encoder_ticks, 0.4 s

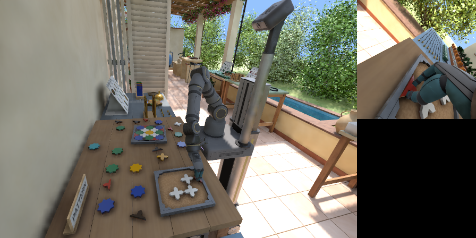R joints 2 31 52 117 9 16 -57, 305 356 24, 0 0 -100, 2 100 0, 5, tips 13 26 105, 13 52 105, 6 37 56. Torso joints 526. Base. Camera 548 849 561, -24 -87 -43, -97 24 7
2072,2401,2645,3384,2153,2233,1404,5,13,26,105,13,52,105,6,37,56,526,0,0,2048

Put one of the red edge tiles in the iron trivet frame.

2071,2401,2644,3384,2153,2233,1405,10,13,22,105,13,54,105,6,37,56,526,0,0,2048
